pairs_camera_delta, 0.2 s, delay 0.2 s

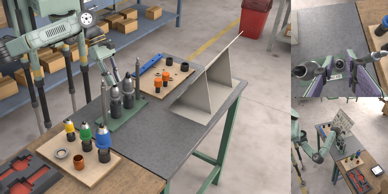R -123 -69 1182, 37 91 18, -71 40 -57, 24. Base. Camera 1633, 2 -81 -59

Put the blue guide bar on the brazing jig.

position x=+0 y=-33 z=+6 rotation rx=+0.1 ry=-4.0 rz=-3.0
